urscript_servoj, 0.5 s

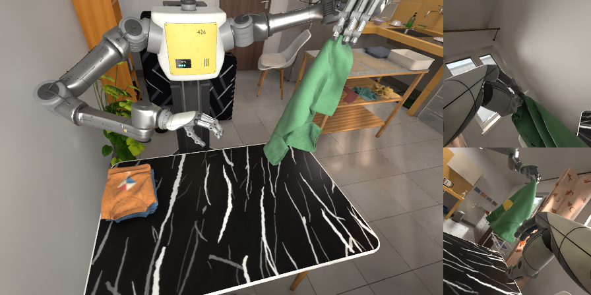R joints 44 56 -65 115 -37 0 100, 550 -2 1002, 29 64 -71, 29 64 71, 69, tips 12 9 134, 25 93 136, 7 94 135, -12 94 132. L joints 75 95 -48 109 139 -29 -27, 640 291 1332, 45 -54 -71, -46 54 -70, 0, tips 19 -54 130, 28 -64 137, 5 -57 135, -11 -52 132. Torso joints 717. Base. Camera 1094 -113 1461, -71 20 -67, 23 97 4
servoj([0.7753, 0.9732, -1.1337, 1.9994, -0.6517, -0.0046, 1.7513]) # right
rq_move(86) # right
set_thumb([0.012, 0.009, 0.134]) # right
set_index([0.025, 0.093, 0.136]) # right
set_middle([0.007, 0.094, 0.135]) # right
set_ring([-0.012, 0.094, 0.132]) # right
servoj([1.3047, 1.6633, -0.8348, 1.8947, 2.4335, -0.4982, -0.4691]) # left
rq_move(255) # left
set_thumb([0.019, -0.054, 0.130]) # left
set_index([0.028, -0.064, 0.137]) # left
set_middle([0.005, -0.057, 0.135]) # left
set_ring([-0.011, -0.052, 0.132]) # left
set_torso([0.717])
set_base([0.000, 0.000, 0.0000])

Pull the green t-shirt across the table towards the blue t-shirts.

servoj([0.7727, 0.9757, -1.1310, 2.0017, -0.6504, -0.0029, 1.7510]) # right
set_index([0.025, 0.094, 0.136]) # right
set_middle([0.006, 0.094, 0.135]) # right
set_ring([-0.012, 0.093, 0.132]) # right
servoj([1.3029, 1.6635, -0.8334, 1.8950, 2.4355, -0.4970, -0.4710]) # left
set_thumb([0.023, -0.084, 0.110]) # left
set_index([0.020, -0.034, 0.123]) # left
set_middle([0.005, -0.045, 0.128]) # left
set_base([0.000, 0.000, -0.0003])
